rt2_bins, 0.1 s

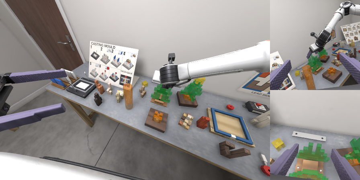R 594 -99 150, 70 -17 -70, -23 -97 0, 86. L 282 247 341, 58 -80 -14, -81 -58 -4, 128. Base. Camera 149 15 515, 68 12 -72, 18 -98 0

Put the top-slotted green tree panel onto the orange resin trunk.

0 132 127 120 128 128 128 84 128 128 128 128 128 128 0 128 128 128
